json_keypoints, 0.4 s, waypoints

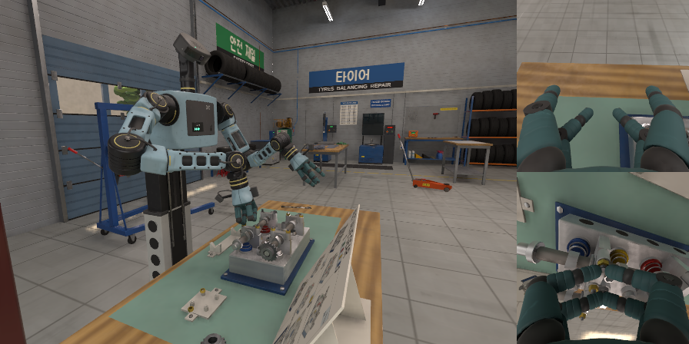R 442 -206 142, 23 7 -97, -30 96 0, 3, tips 19 -9 109, 19 10 109, -19 4 106, -19 -4 106. L 593 114 245, 70 3 -71, 2 -100 -2, 112, tips 19 66 131, 19 -66 131, -19 -22 132, -19 23 131. Base. Camera 806 -949 463, -40 90 -17, 91 41 -1
{"right": {"points": [414.4, -214.9, 258.1, 445.0, -217.1, 141.6, 438.3, -195.3, 141.6], "thumb": [18.6, -8.8, 109.2], "index": [18.6, 10.1, 109.2], "middle": [-18.6, 4.5, 105.8], "ring": [-18.6, -4.5, 106.2]}, "left": {"points": [508.2, 110.4, 330.5, 594.3, 48.2, 244.1, 591.1, 179.8, 246.6], "thumb": [18.9, 66.1, 131.1], "index": [18.6, -66.4, 131.4], "middle": [-18.6, -21.9, 131.5], "ring": [-18.6, 22.6, 131.2]}, "base": [0.0, 0.0, 0.000]}

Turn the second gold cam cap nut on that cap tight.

{"right": {"points": [415.9, -208.5, 256.4, 430.6, -234.5, 139.7, 444.2, -219.1, 139.8], "thumb": [18.6, 8.9, 92.3], "index": [18.6, -13.9, 82.3], "middle": [-18.6, -14.7, 84.8], "ring": [-18.6, 14.9, 85.0]}, "left": {"points": [508.2, 110.5, 330.4, 594.3, 48.3, 244.1, 591.2, 180.0, 246.5], "thumb": [18.9, 65.8, 130.4], "index": [18.6, -66.3, 131.5], "middle": [-18.6, -22.2, 131.6], "ring": [-18.6, 22.7, 131.1]}}
